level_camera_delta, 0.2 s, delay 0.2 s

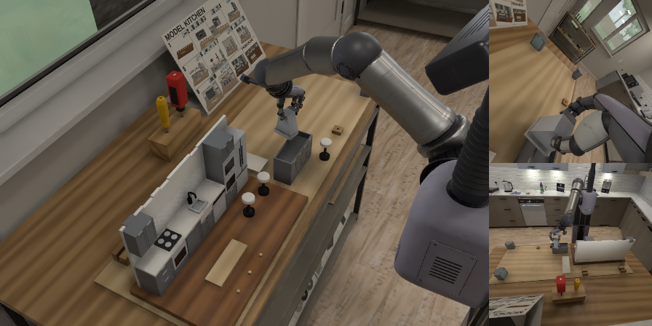R 92 810 1043, 0 100 -1, 71 1 70, 40, tips 13 12 105, 20 64 105, 6 64 105, -8 36 47. Base. Camera 993, -3 69 72, 100 4 0

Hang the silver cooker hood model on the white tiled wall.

R500500499500500500486t502515498i498492499m500493498r500500500 B499585499
